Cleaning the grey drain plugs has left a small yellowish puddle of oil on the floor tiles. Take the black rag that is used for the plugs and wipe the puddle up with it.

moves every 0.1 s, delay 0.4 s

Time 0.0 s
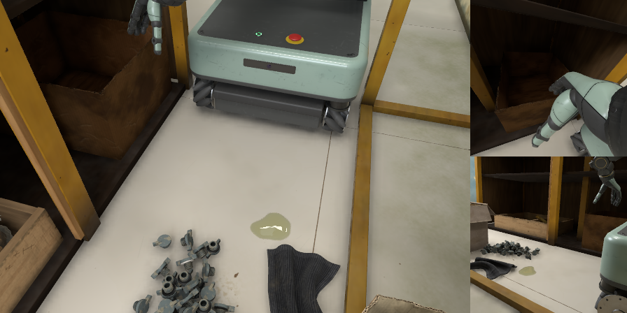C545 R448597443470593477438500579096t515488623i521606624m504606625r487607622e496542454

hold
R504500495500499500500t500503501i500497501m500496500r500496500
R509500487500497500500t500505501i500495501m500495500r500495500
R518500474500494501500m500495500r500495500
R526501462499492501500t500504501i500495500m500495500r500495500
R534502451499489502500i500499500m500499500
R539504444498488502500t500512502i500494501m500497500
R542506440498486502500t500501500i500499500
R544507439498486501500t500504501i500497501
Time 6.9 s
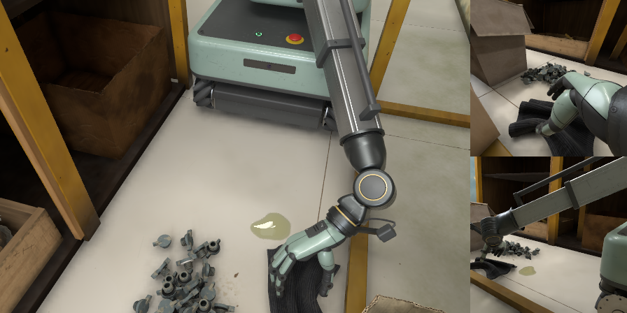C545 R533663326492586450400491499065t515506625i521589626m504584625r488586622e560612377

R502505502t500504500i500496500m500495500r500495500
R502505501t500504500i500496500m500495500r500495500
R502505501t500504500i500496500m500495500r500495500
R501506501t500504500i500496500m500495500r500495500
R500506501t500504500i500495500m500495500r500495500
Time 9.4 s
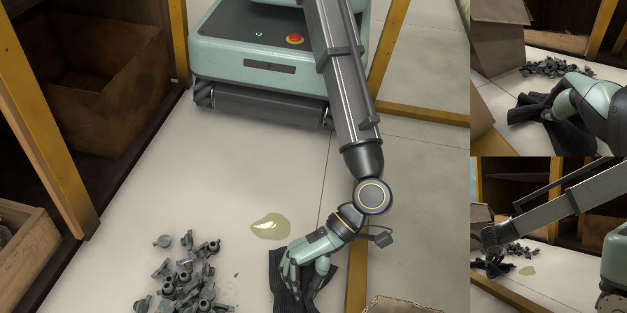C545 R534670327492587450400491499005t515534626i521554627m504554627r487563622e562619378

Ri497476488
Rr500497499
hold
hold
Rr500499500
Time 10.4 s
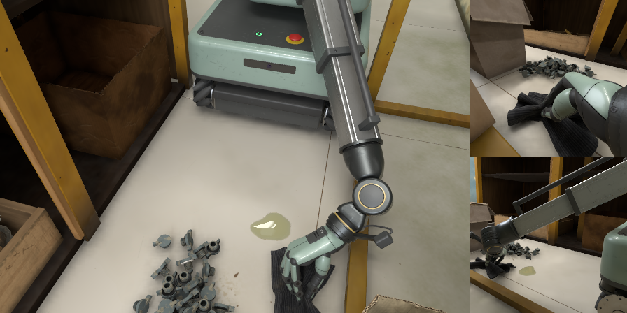C545 R534670327492587450400491499001t516537625i522553626m508552627r488557620e562619378

R488459542509507496500r500499500
R485471553510508495500r500499500
R484485560511509495500r500499500
R484500560511509495500r500499500
R485512557510509495500r500499500
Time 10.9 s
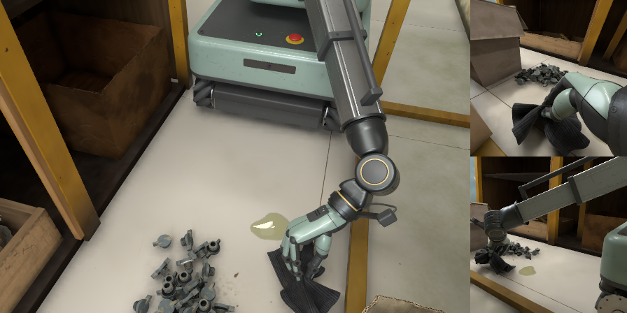C545 R533657334493589454400493502001t516537625i522553626m508553627r488556620e561607381

R487517548509508496500r500499500
R490518536507506497500r500499500
R494514523505504498500r500499500
R497509511r500499500
Rr500498500
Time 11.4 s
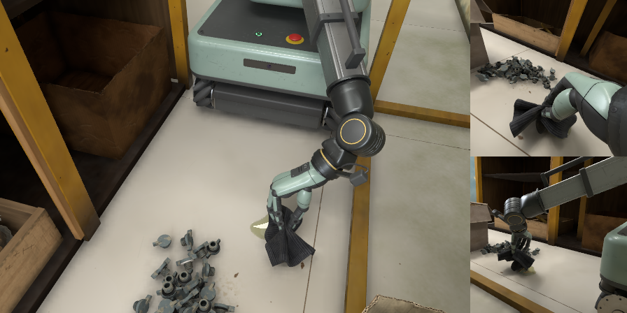C545 R526655361495595470401499516001t516537625i522553626m508553627r488554620e553597398

hold
hold
Rr500498500
R500501501
R499508506501500500500
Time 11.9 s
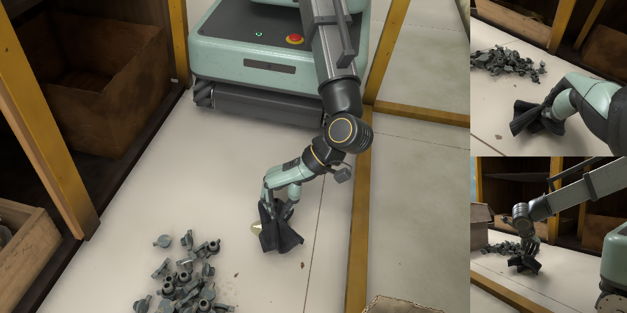C545 R524659367495597474402500519001t516537625i522553626m508553627r488552620e552600400

R498518511r500498499
R498525512
R498526511
R497521509
R495516509
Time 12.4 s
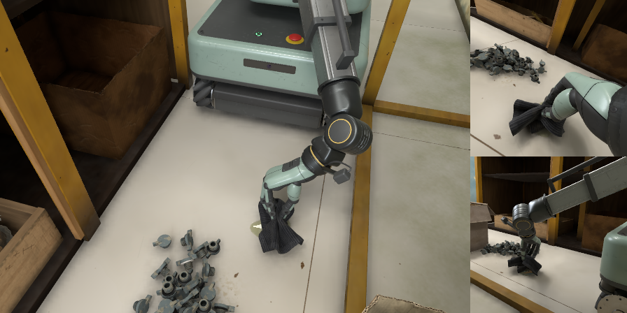C545 R524661368495597475402500519001t516537625i522553626m508553627r488550620e551602401

R492510508
R490507506
R488505503
R487503500
R486503499
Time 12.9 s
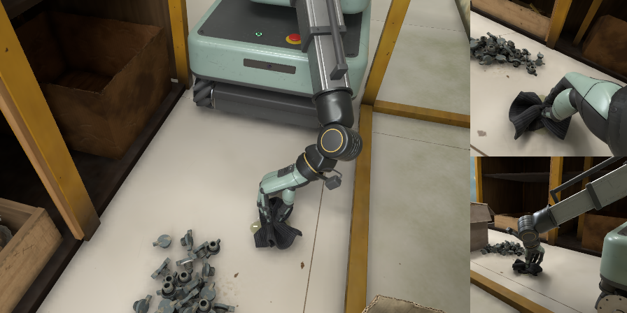C545 R523669372495597475402500519001t516537625i522553626m508553627r488549619e551608404

R486503497
R485503495
R486503493
R490503489
R496503487
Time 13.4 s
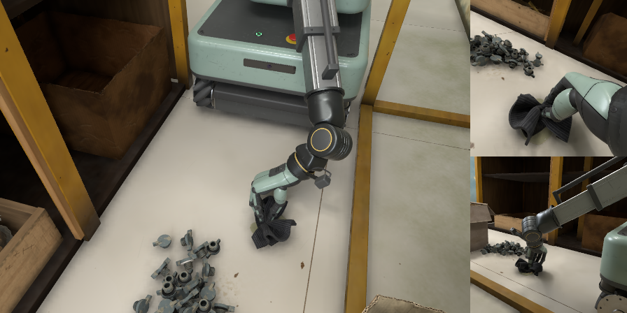C545 R517670373496597475402501519001t516537625i522553626m508553627r488549619e546609405

R504503486
R511503488
R516503491
R518502493
R519502495
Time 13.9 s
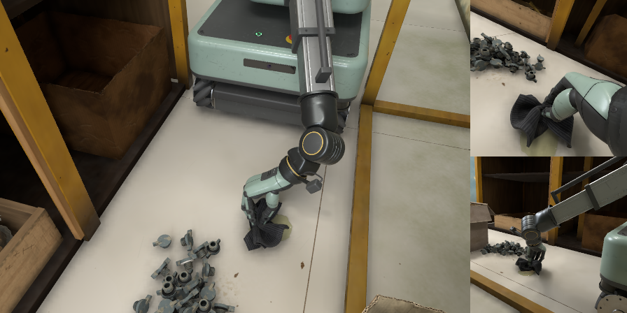C545 R514670370496597475402500519001t515537625i522553626m508553627r488549619e543609403

R520502496
R521502499
R521502502
R517502508
R512502512
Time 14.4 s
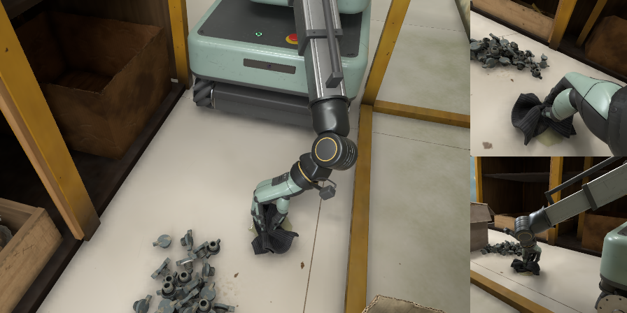C545 R520670367495597475402500519001t516537625i522553626m508554627r488549619e548610399

R505502516
R498502517
R491502517
R486502516
R481502512
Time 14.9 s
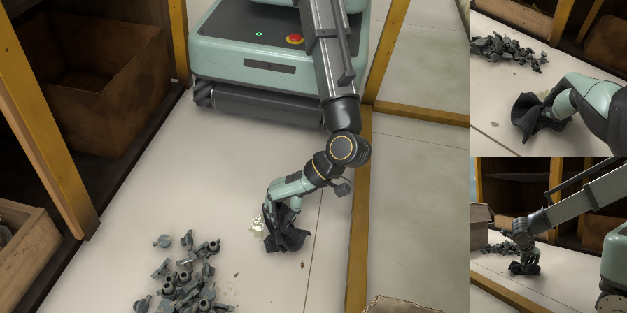C545 R527670370495597475402500519001t516537625i522553626m508553627r488549619e554610402

R478502507
R477502502
R477502498
R478502495
R478502493
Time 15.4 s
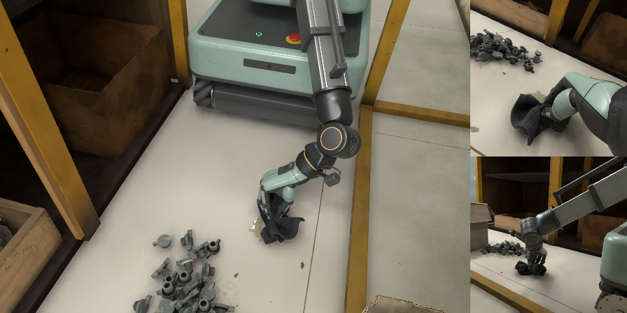C545 R522671375496597475402501519001t516537625i522553626m508553627r488549619e550609408

R482502489
R487502486
R495502481
R503502479
R513502481
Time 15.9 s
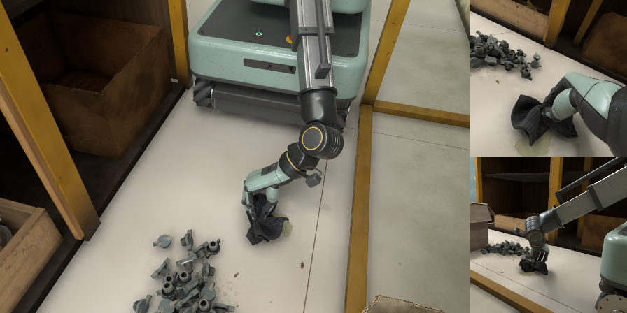C545 R514671374496597475402501519001t516537625i522553626m508553627r488549619e543609407

R521502485
R526502490
R526502493
R528502495
R528502498
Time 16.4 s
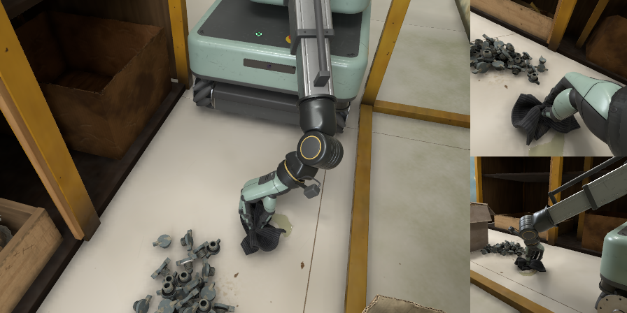C545 R513671367495597475402500519001t516537625i522553626m508553627r488549619e542610400

R528502503
R524502509
R517502515
R508502520
R499502522
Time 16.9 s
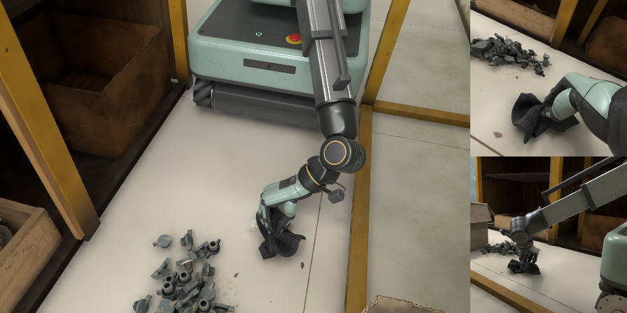C545 R525671365495597475402500519001t516537625i522553626m508554627r488549619e553610398

R491502523
R483502521
R477501517
R472501510
R471502503
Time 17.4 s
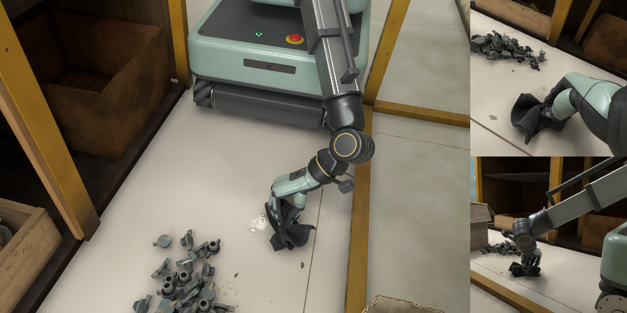C545 R529671372495597475402500519001t516537625i522553626m508553627r488549619e556610403

R472502497
R475502494
R476502492
R479502490
R486502483
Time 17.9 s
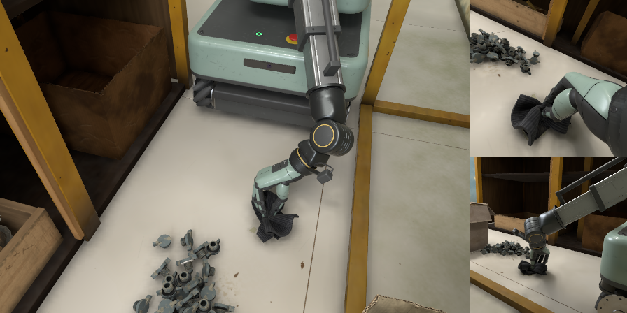C545 R518671376496597475402501519001t516537625i522553626m508553627r488549619e546609409

R495502476
R504502475
R511502479
R518502486
R525502491
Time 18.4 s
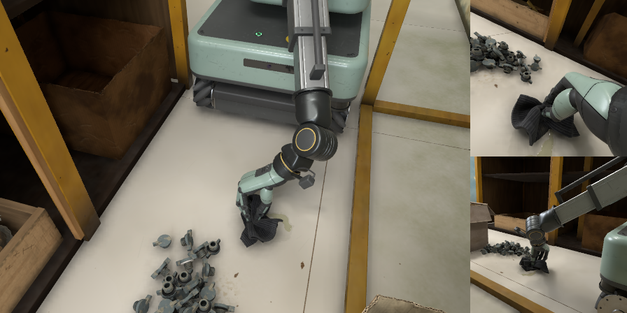C545 R511671372496597475402500519001t515537625i522553626m508553627r488549619e541609406

R528502494
R527502497
R526502499
R525502503
R521502508
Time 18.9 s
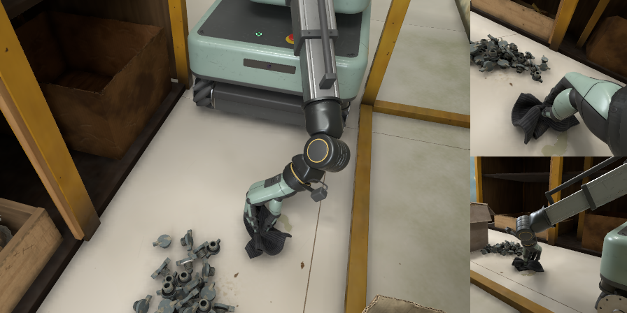C545 R517671366495597475402500519001t516537625i522553626m508554627r488549619e545610398

R515502512
R509502510
hold
hold
hold
